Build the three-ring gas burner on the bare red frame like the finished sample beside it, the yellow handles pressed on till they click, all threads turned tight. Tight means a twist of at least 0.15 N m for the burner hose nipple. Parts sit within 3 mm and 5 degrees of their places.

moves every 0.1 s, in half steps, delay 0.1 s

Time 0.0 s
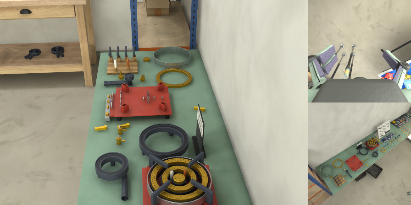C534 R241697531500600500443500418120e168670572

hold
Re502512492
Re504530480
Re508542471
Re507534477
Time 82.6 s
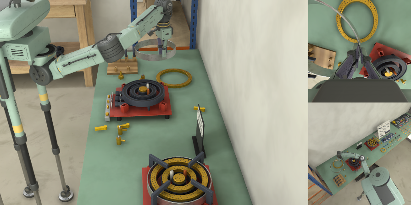C534 R510712668501600500545500411004e454673603

R503498399499434502500e478514427
R503498397499434502500e477516431
R503500399501434502500e477518435
R501500396501434502500e475518436
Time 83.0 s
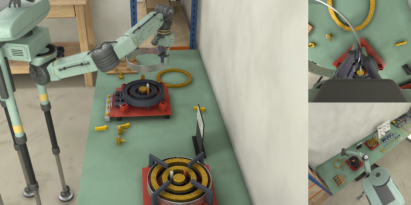C534 R511712647501600500582499442004e450676588

R503500399501434502500e473518442
R504504401499436502500e475520449
R501510411499442502500e479520456
R501520432499456502500e480518463
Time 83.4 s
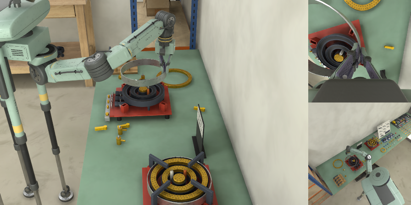C534 R512713627501600500599499486004e444680575

R501524454501470502500e483506474
R500524477499484502500e487498486
R499522489499494502500e493494494
R499512498e498496499
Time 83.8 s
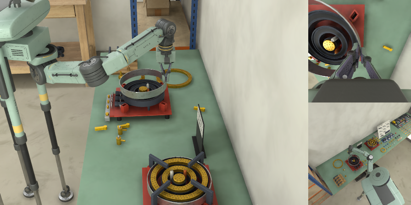C534 R512718618501600500600499505004e440682569

R500506500e501498502
hold
R499498502499500504500
hold
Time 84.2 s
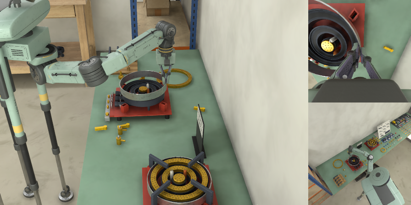C534 R512720618501600500600499505004e440681568

R500498500
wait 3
R498500499
R496502499501498502500
R498504499
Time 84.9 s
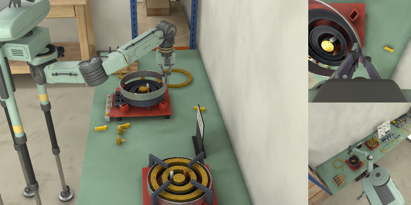C534 R512720618500600500600500505004e440681569

R498506499
R500508500
R500510500
R500510500
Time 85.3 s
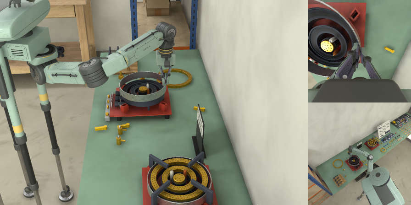C534 R512722618500600500600500506004e440682568

R498510499
R498510499
R499510502
R499510502
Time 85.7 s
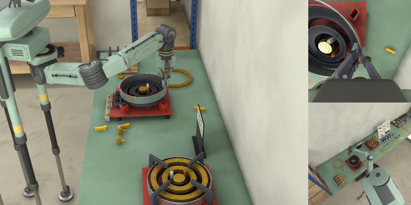C534 R512724618500600500600500506004e440684567

R500510500
R499510498
R498510499
R500510500
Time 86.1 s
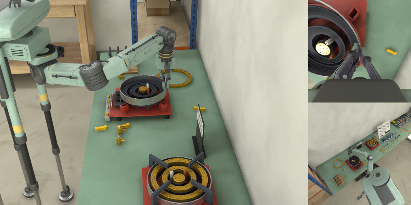C534 R512727618500600500600500506004e440685567

R500510500
R500508500
hold
hold
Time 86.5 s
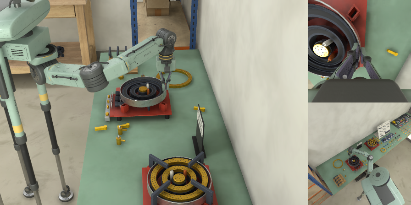C534 R512729618500600500600500506004e440686566

R500498500
hold
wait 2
R500500500500500500510
R500500500500500500508
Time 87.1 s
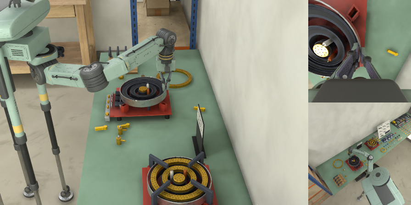C534 R512729618500600500600500506004e440687566

hold
hold
hold
hold
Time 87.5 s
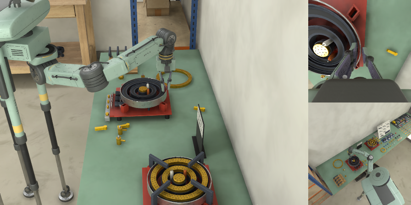C534 R512728618500600500600500506014e440686566

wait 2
R498488499
R498476499501500498500
R500466500
R500468500
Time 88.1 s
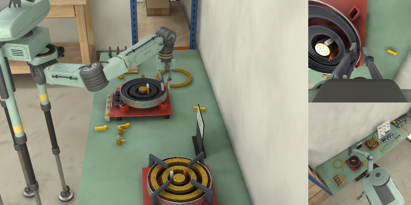C534 R512726618500600500600500506014e440686567

R500478500
hold
hold
hold
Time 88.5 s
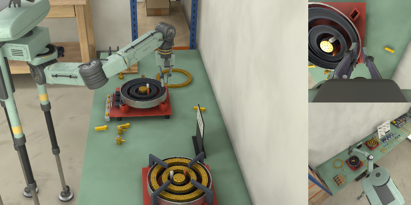C534 R512722618501600501600499506014e440684567

B500498500
B500493500
R500500500 B500485500
B499476500
B499469501
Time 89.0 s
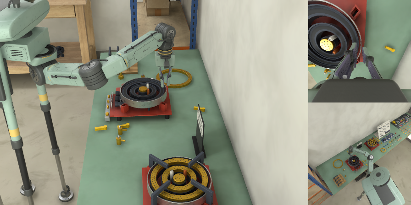C534 R511722615501600500600499506014e439684565

B499464501
B499461501
B498460500
B498460501
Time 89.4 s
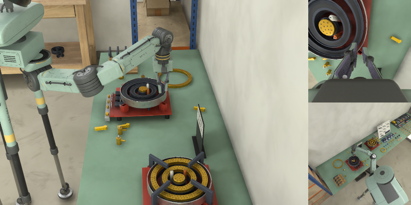C534 R508722602501600500600499506014e436684551

B499462501
B499467501
B499473500
B499479500
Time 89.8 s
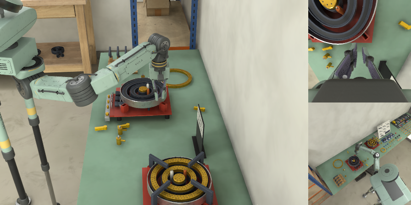C534 R505722587501600501600499506014e433684536

B500488500
hold
hold
hold
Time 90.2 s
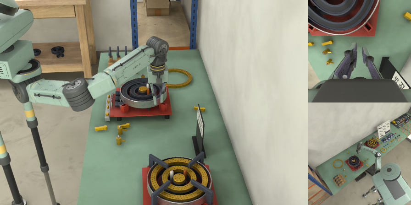C534 R503722581501600501600499506014e432684530

hold
hold
hold
R498500493500502500518
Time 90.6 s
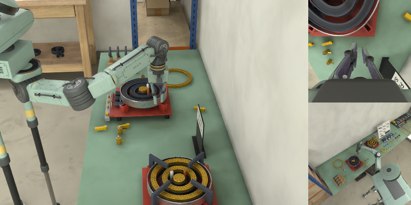C534 R503722581501600500600499506014e432684531

R493500481500508500500
R484500454500518500500
R474500426500528500500e455498454
R463500398500538500500e438498440
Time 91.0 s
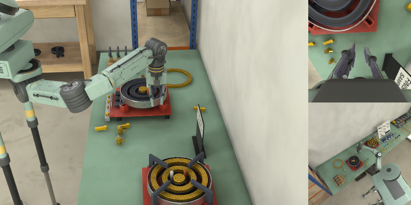C534 R501722575501600500600499498029e429684528

R459498384500544500500e427500437
R455500376500548500500e424500440
R455500374499550502500e423500448
R455500376499548502500e426500455
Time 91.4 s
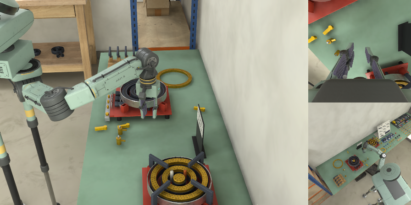C534 R493722551501600500594499467032e415684515

R457500377499548502500e430500463
R455500374500548500500e431500465
R456500379500548500500e435498473
R457500377500548500500e440500476
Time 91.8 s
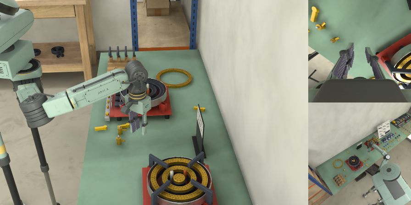C534 R484722525501600500577499436032e400684506

R456500379499548502500e449502483
R457500377499548502500e454500487
R455502374499548502500e457500490
R457510375498548499500e465504490
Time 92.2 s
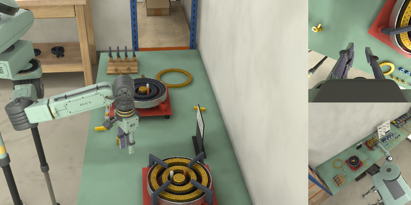C534 R475722500500600501551500414032e389684502

R457522377498548499500e467508490
R455540376500548500500
R457554377499548502500
R460566386498544501500
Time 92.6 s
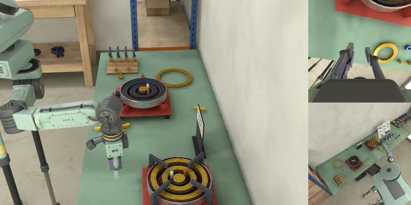C534 R466727474500600501518501402032e382686500

R465570400498540499500e494530492
R475564428498528499500
R486554456498516499500
R497536480498506499500
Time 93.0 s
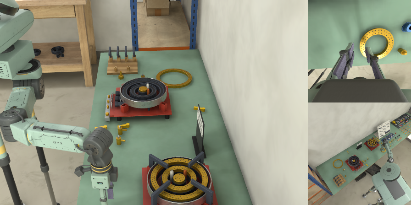C534 R459741455500600501493501400032e381693498

R500518494
R502506501
hold
hold
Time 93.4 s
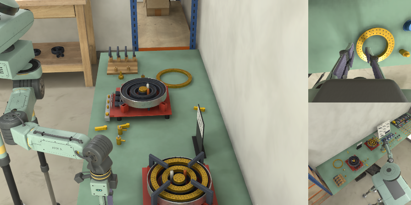C534 R459745454500600500492500400032e381696498

R500500500
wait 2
R499504502500502500500
R499510502
R500520500
R500526500
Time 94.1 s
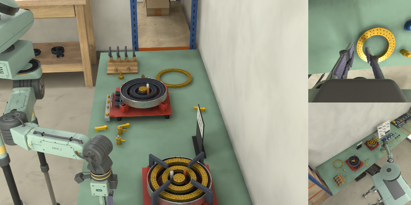C534 R459746454500600500491500400032e381697498

R500524500
R498514499
hold
R500502500
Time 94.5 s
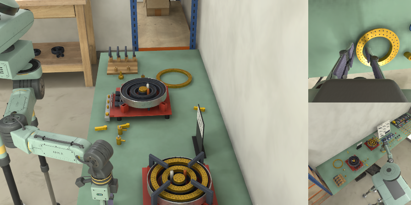C534 R459750454500600500491500400032e380699497

R502500501500500500468
hold
hold
hold
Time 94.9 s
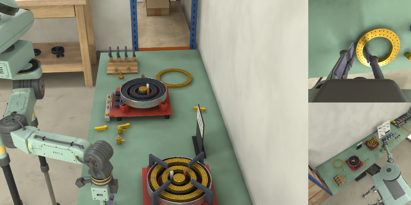C534 R459750454500600500491500400028e380699497

hold
hold
hold
hold
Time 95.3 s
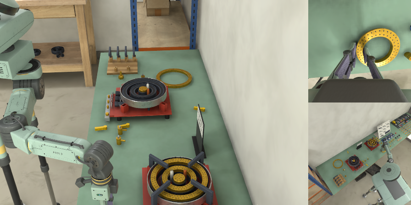C534 R459750454500600500491500400018e380699497

hold
hold
R500494500
R499484504
R501460517e498474501
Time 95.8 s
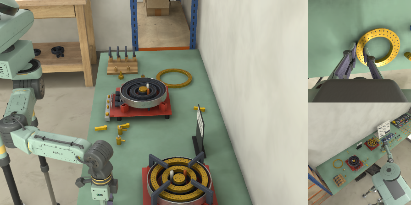C534 R459750454500600500491500400018e380699497

R505436539498498501500e493460504
R510412572498494501500e486452506
R516406603500492500500e483452508
R519400627500490500500e491448510
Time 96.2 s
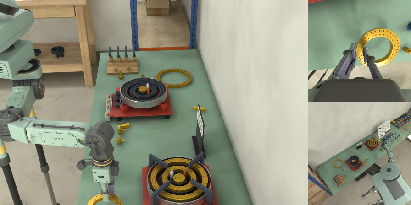C534 R460736465500600499493499400018e378693498

R517408634502492501500e499450512
R520426639502490501500e502456513
R519448635502490501500e511468512
R520472637500490500500e518480509
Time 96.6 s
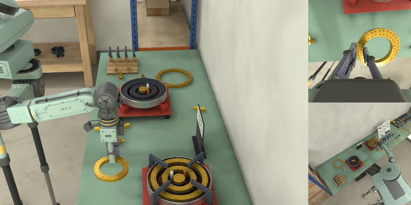C534 R464719492500600499500499400018e377682500

R520488637500492500500e522486509
R520496637502490501500e531488509
R520498639502490501500e540486512
R520500639502490501500e547486516
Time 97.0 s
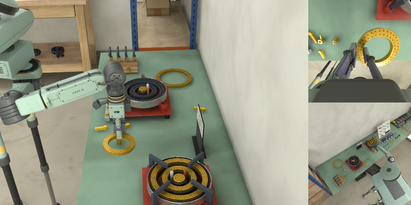C534 R468716520500600499506499400018e381679502

R522500640500490500500e555484520
R521498635500492500500e561482526
R521498635500492500500e568480532
R519500635502490501500e568482537
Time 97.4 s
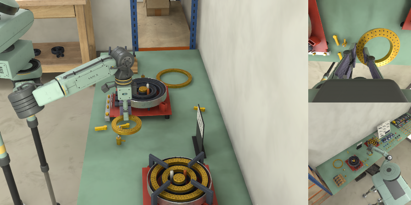C534 R472717548500600499512499401018e392675507

R520500637501490498500e575482543
R520500639501490498500e579482550
R520498639500490500500
R520498637500490500500e594510563
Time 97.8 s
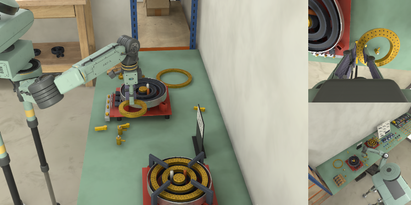C534 R475717577500600499520499402018e407671515

R519498633501492498500
R519500633501492498500
R519498633500490500500e574490588
R518498630500490500500e567490592
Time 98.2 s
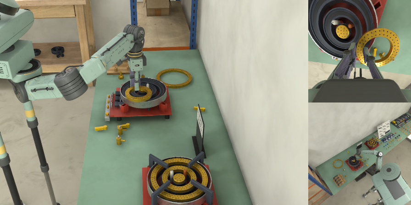C534 R479717605500600499526499403018e426672530

R516500615501492498500e554492587
R513502585e537498565
R508504552501496498500e522500540
R504510522e510504515
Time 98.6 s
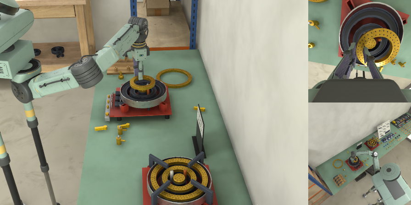C534 R482717626500600499531499405018e438671548

R502514507e504506501
R500512500e501504498
R501504498
hold
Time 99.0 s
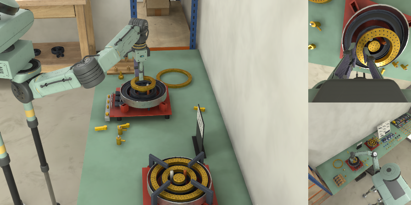C534 R482720628500600500531500405018e439672550

R501498498
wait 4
R498502499500500500500
R498504499
R498508499
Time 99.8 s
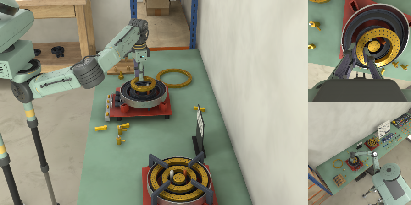C534 R482720628500600500531500405018e439672550

R498510499
R500510500
R500510500
R500510500
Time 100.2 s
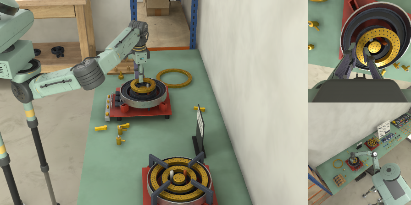C534 R482722628500600500531500405018e439673549

R500510500
R500510500
R500510500
R500510500
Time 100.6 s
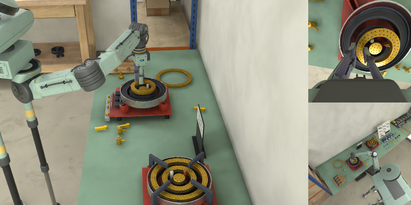C534 R482725628500600500531500405018e440674549

R500510500
R498510499
R498510499
R500510500
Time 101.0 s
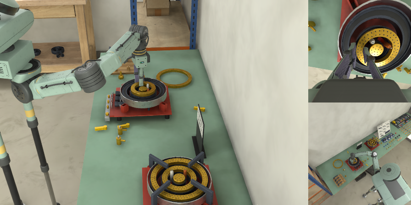C534 R482727628500600500531500405018e440676548

R500498500
hold
hold
hold
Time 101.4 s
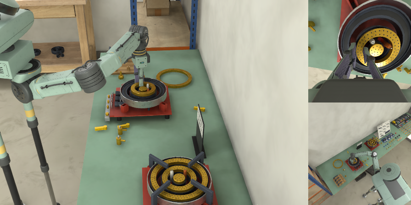C534 R482728627500600500531500405018e440676548

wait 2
R499496502
R499494502
R500488500
R500480500
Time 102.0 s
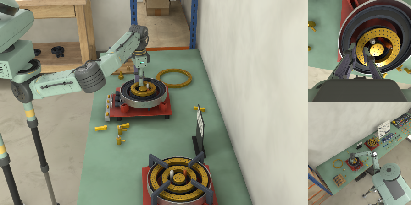C534 R482727628500600500531500405018e440676548

R500474500
R500474500
R500476500
R500478500
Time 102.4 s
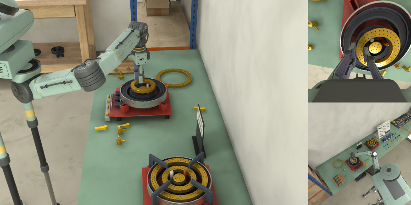C534 R482723628500600500531500405018e440674549

R500484500
R500492500
R500496500
hold
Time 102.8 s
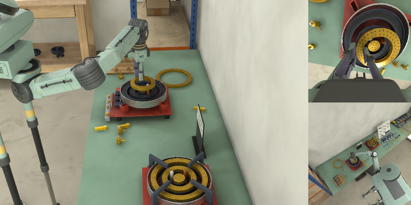C534 R482720628500600500531500405018e439673549

hold
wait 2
R500500500501500498500
R500502500503500497500
R498504499505500497500
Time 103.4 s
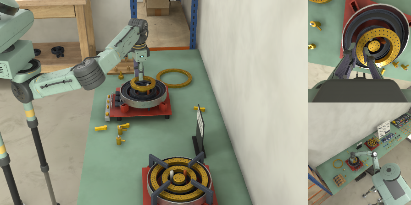C534 R482720628501600501531500405018e439673549

R498508499
R500510500
R500510500
R501510498e499498498
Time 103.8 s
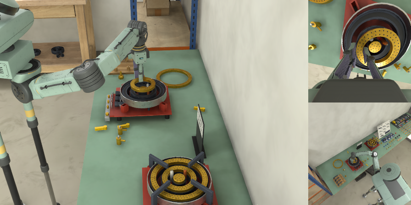C534 R482722628501600503531502405018e439675547

R501510498e499498498
R500510500e501504498
R500510500e500504500
R500510500e500502500
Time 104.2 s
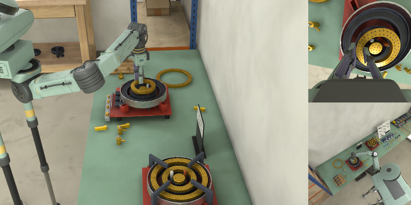C534 R482724628501600503531502405018e439675547

R500508500e501502498
R500510500e501504498
R500510500e501504498
R500510500e501504498
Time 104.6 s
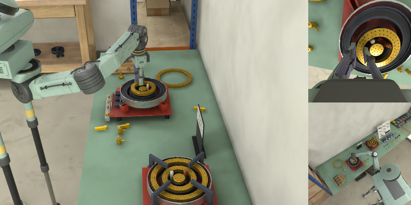C534 R482727628501600503531502405018e439676547

R500510500e501502498
R498510499
hold
R500498500
hold
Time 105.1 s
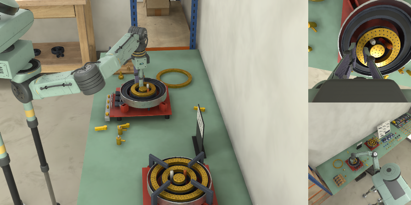C534 R482728628501600503531502405018e440677546

hold
hold
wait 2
R500500500500500500510
R498500499500500500506
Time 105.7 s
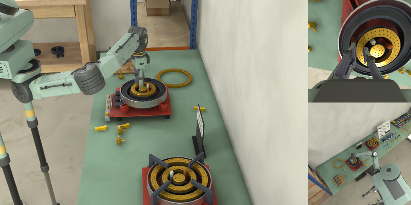C534 R482728628501600503531502405018e440677546

hold
R500500500
hold
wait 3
R500488500
